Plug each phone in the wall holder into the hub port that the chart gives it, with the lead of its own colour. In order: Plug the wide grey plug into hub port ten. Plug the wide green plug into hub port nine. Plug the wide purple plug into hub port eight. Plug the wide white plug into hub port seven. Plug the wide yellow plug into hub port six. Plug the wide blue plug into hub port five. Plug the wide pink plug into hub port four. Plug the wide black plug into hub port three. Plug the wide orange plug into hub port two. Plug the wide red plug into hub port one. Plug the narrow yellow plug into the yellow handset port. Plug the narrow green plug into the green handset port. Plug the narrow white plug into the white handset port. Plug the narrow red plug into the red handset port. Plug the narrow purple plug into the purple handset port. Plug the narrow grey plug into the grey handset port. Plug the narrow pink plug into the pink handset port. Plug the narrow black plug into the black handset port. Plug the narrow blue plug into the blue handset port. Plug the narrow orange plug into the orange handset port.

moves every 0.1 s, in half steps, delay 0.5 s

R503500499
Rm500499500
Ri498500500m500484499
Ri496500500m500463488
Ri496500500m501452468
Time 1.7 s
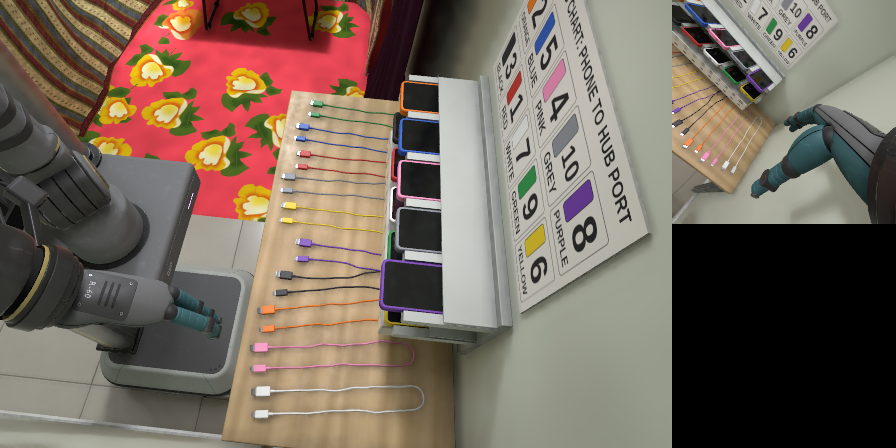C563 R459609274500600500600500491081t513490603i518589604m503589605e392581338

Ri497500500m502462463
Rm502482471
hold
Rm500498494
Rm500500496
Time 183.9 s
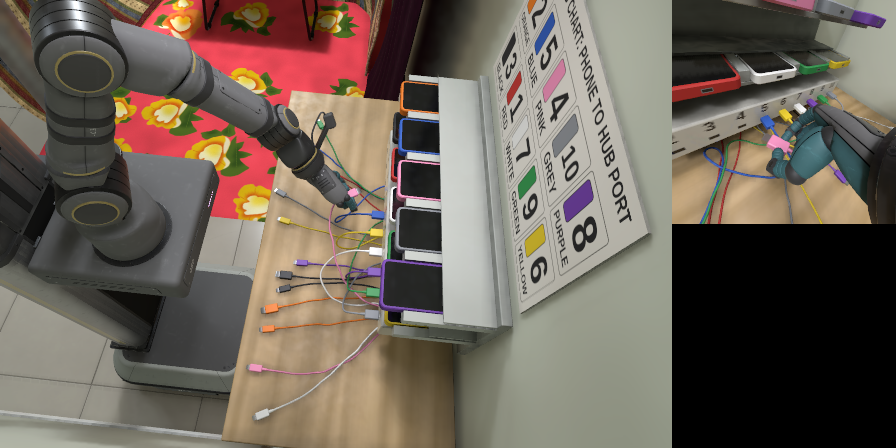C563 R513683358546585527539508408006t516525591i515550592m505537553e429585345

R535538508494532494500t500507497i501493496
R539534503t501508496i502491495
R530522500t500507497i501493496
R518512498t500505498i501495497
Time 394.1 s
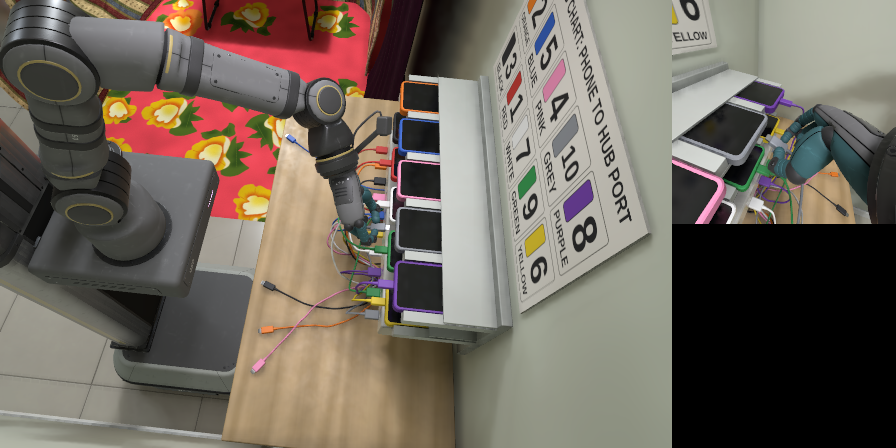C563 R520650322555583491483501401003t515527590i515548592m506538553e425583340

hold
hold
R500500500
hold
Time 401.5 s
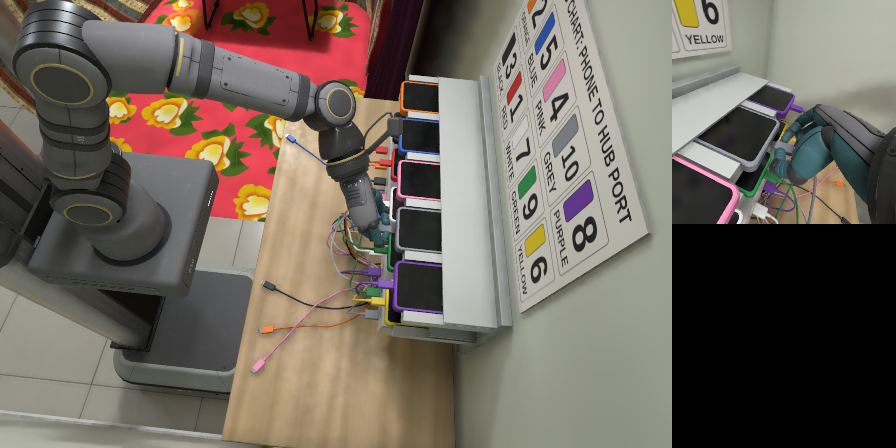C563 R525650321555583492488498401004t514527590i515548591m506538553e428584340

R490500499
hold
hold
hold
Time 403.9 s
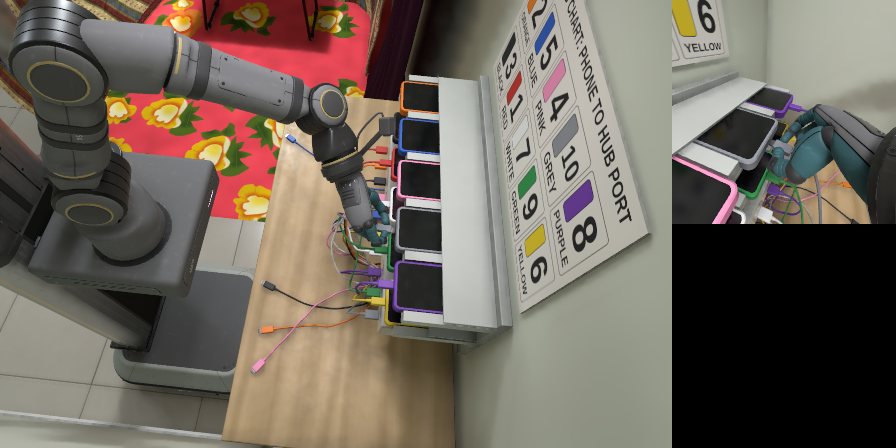C563 R524650321561579489487496401004t515527591i515548591m506538553e427584340

hold
hold
hold
Rt502508497i501493497
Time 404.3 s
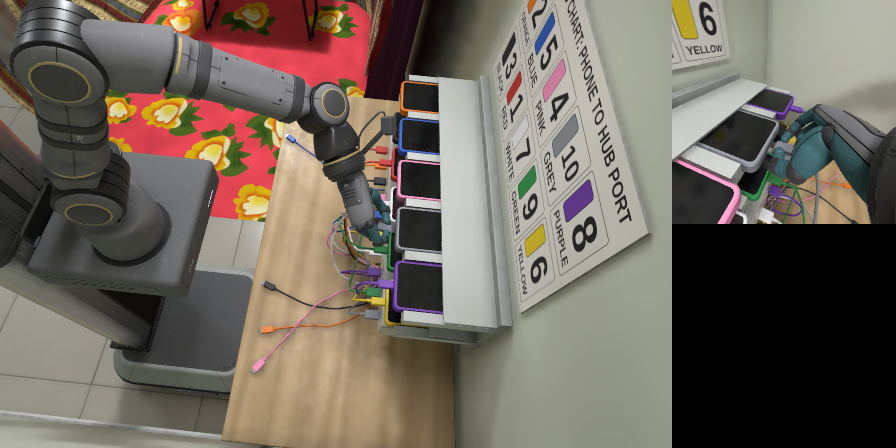C563 R525649321561579489487496401004t515527591i515548591m506538553e427584340

hold
hold
hold
hold
hold
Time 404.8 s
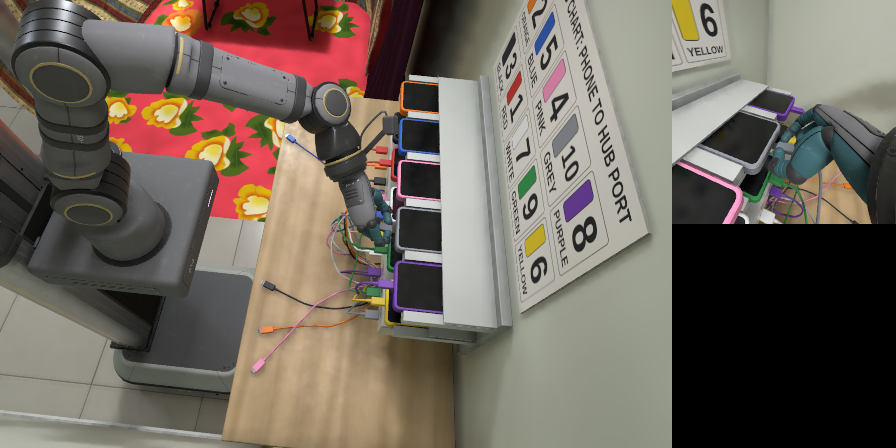C563 R525649321561578489487496401004t515527591i515548591m506538553e428584340

hold
R502502501
R496502501
R491502501
R487502502
R489500501
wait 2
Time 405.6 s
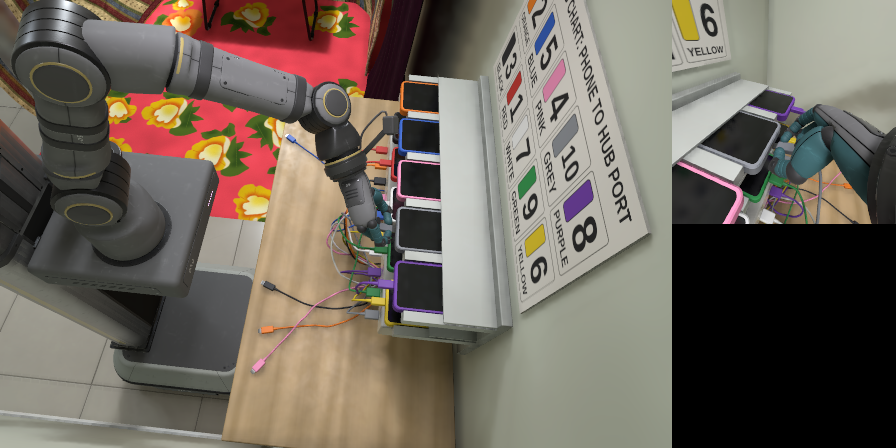C563 R525649321561578489487496401003t515527591i515549592m506538553e428584340

hold
hold
R484498509
R471498524500498500500
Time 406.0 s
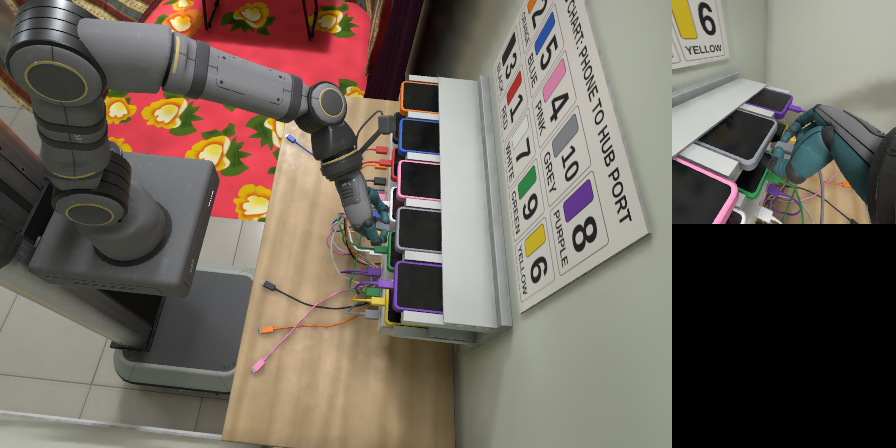C563 R524649322561578489487496401003t516527591i515548592m506538553e426584340

R474510546496482499500
R489524562493464496500
R508538575489446494500
R520544577488438492500
R521546573491434490500
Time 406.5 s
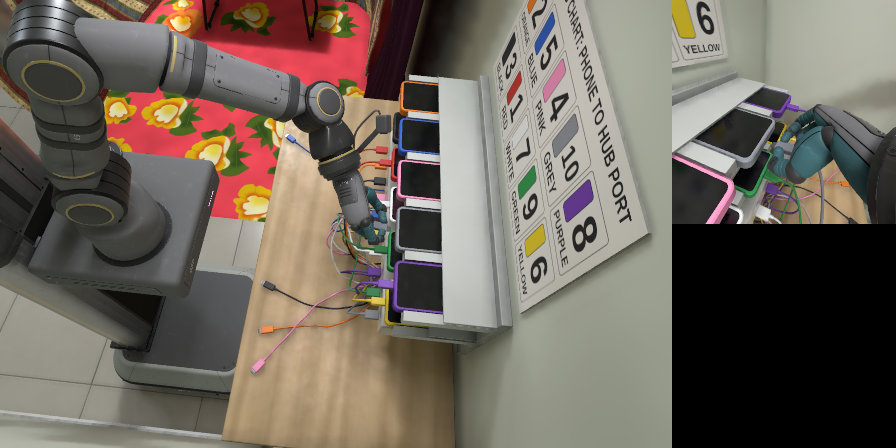C563 R522650323561579489487496401003t516527591i515548592m506538553e426584340

R519544568491434490500
R512538557492436491500
R507532547494440492500
R503526535497444490500
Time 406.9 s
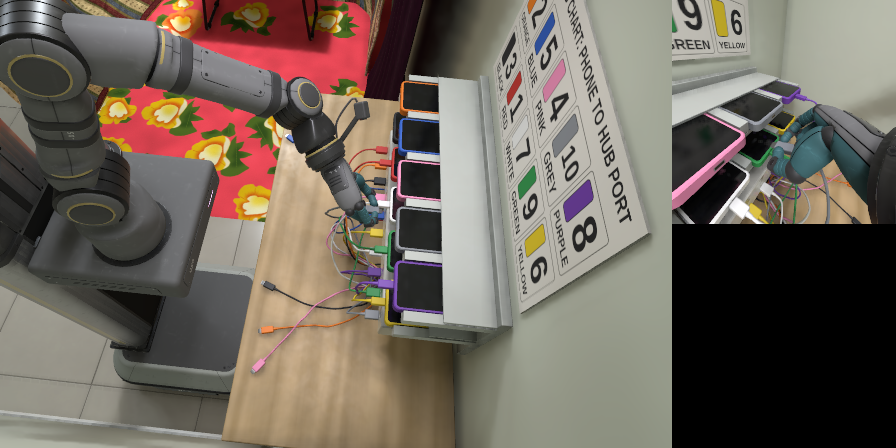C563 R521653333564577498507492401003t516527591i515548592m506538553e422583341

R499520527497450490500
R495516521498454493500
R493514519498458493500
R492512516498458493500
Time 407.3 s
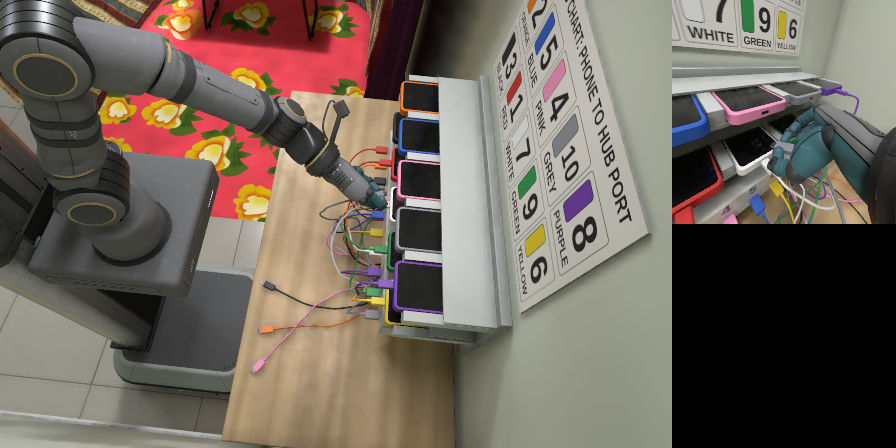C563 R525660345565574518542485410003t516527591i515548592m506538553e423583341

R491512514498460493500
R489510513499458496500
R487510513499458496500
R485508512499456496500
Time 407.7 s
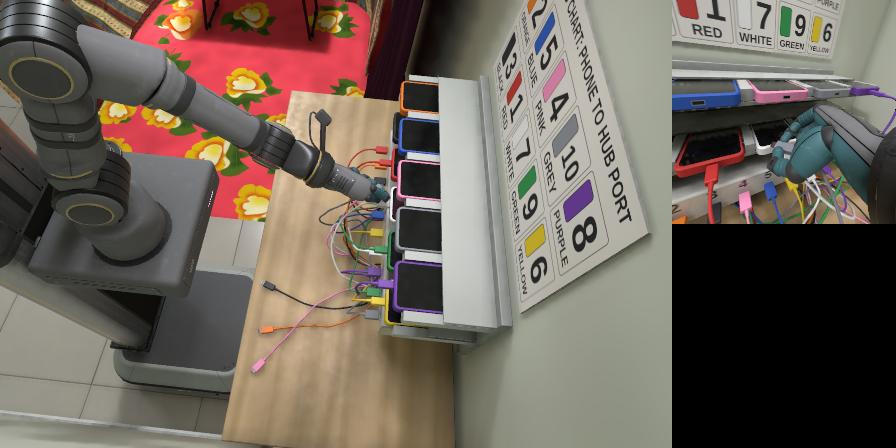C563 R524663350561571535564480426003t516527591i515548592m506538553e423583340

R483510513499454496500
R478510514499450496500
R476510513499446496500
R470510513499442497500
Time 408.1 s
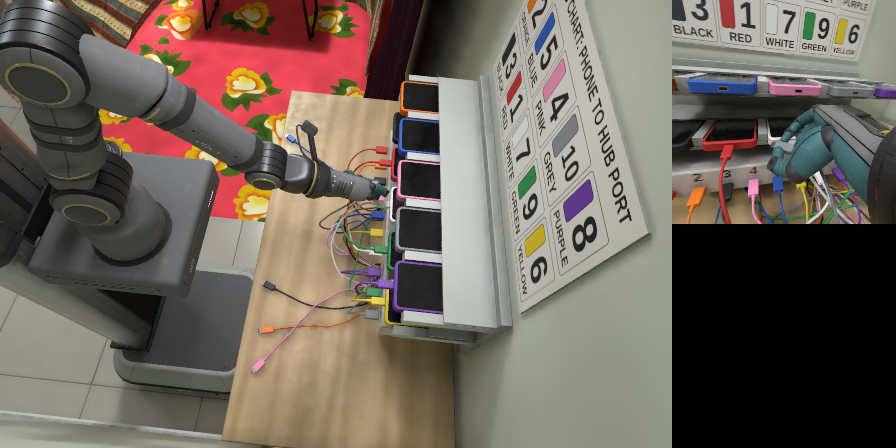C563 R523665353554569547579477443003t516527591i515548592m506538553e423583338

R464510513498438499500
R459512515497434501500
R452512515495432502500e529512489
R448514516492432504500
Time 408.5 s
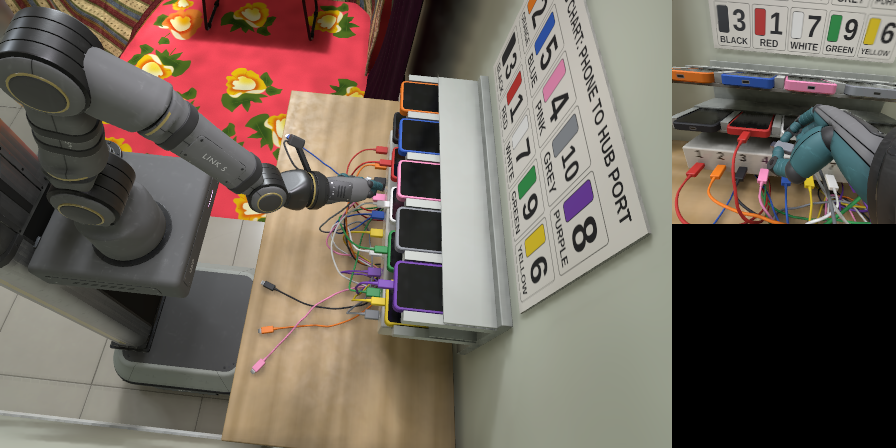C563 R519667356542568559590474465003t516527591i515548592m506538553e425583336

R443518518488432504500
R438524521485432507500
R433530523480434508500
R429542528474436508500
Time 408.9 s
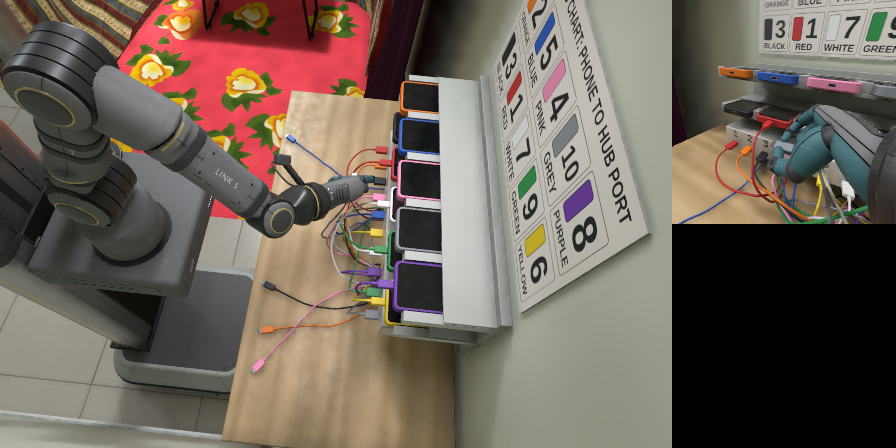C563 R513669359520569570596473499003t516527591i515548592m506538553e429585332

R426556532471438505500
R427572534471444505500
R433586534472452503500
R443596531476462502500
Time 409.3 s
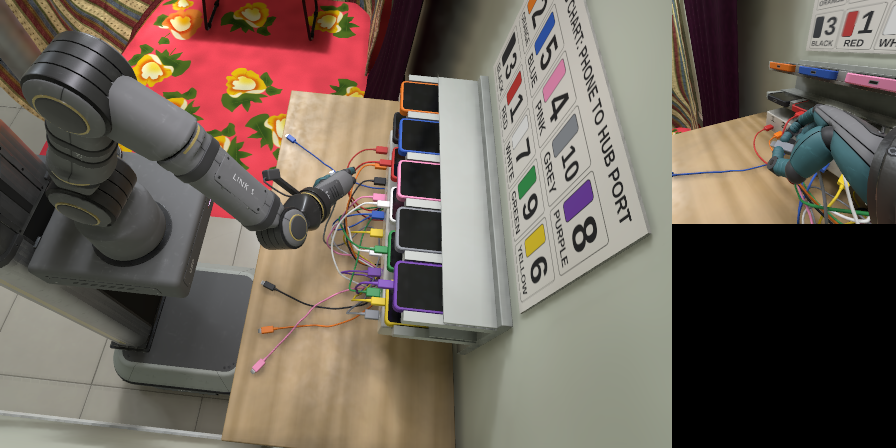C563 R502672362491574567590478536003t516527591i515548592m506538553e433587331

R452604528478470501500
R462604523487480500500
R471598517
R482580511
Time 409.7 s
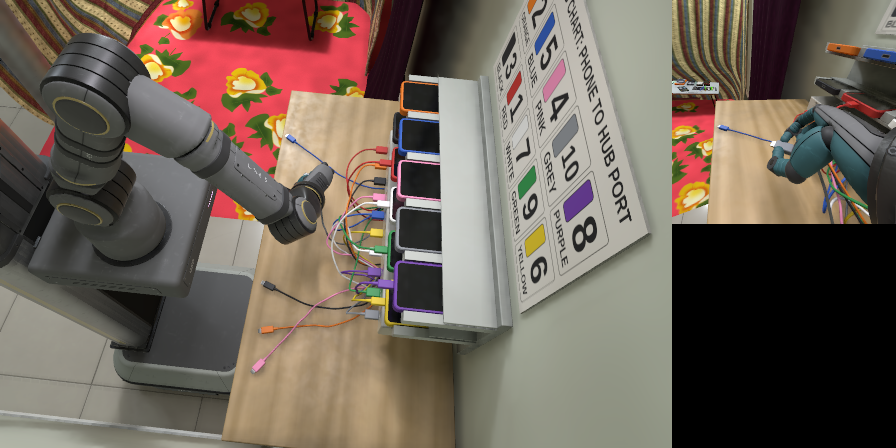C563 R489682367468582548573489567003t516527591i515548592m506538553e436588333

R490558503498500499500
R496534501
hold
hold
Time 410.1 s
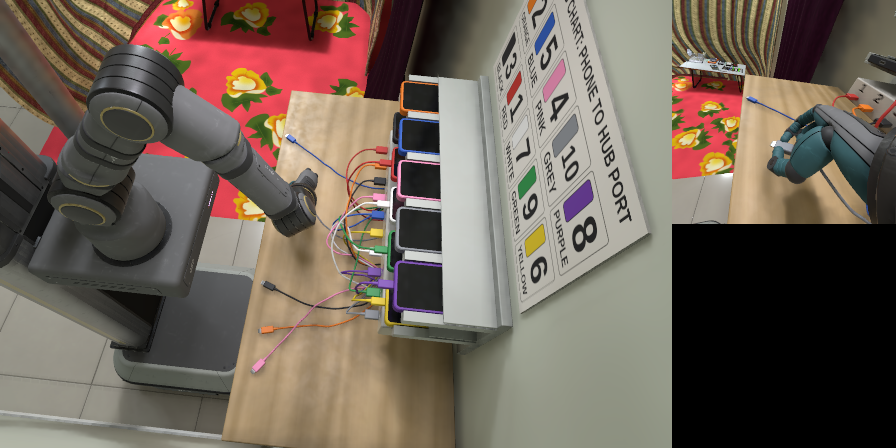C563 R481699372461586533561498579003t516527591i515548592m506538553e445593335

hold
hold
hold
hold
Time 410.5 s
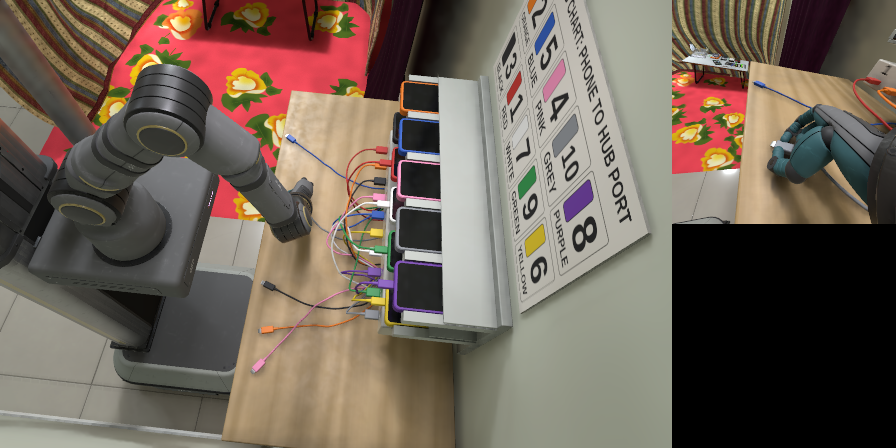C563 R480709373461586532560498580003t516527591i515548592m506538553e452599334

hold
Rt500504498i501496498
Rt500500501i500499500
Rt500499500i500501500
Rt500498500i500502500
Rt500498500i500503500
Rt500497500i500503500
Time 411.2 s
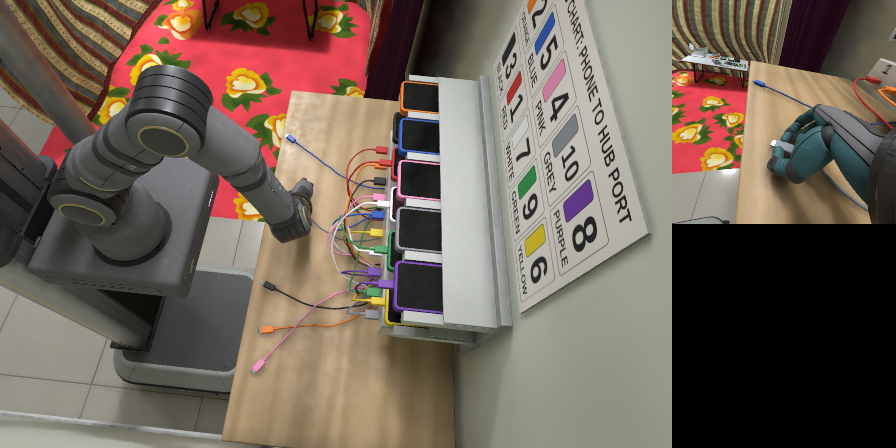C563 R480709373461587532560498580003t516527591i515548592m506538553e452599334

Rt499495500i499506500m500499504
Rt499497500m500500505
Rt499499500m500500505
Rm500500505
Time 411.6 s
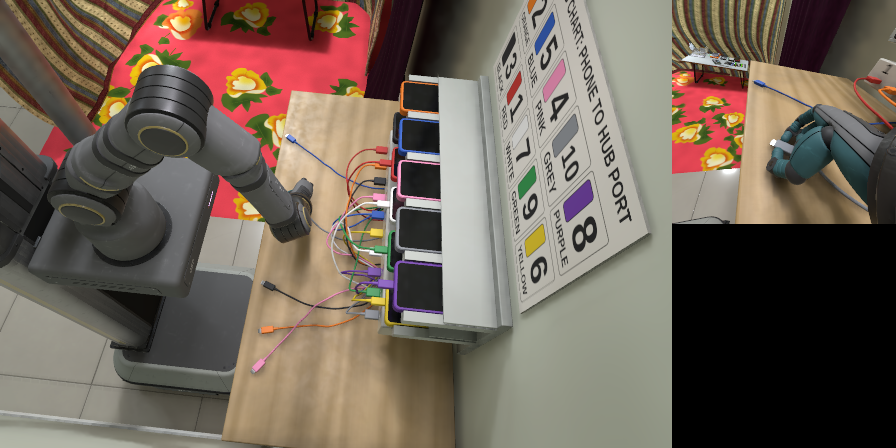C563 R480709373461587532561498580006t516525591i515550592m506538553e452599334

Rt499501500m500500505
Rt499501499m500499504
R503496499
R503492499t499501499
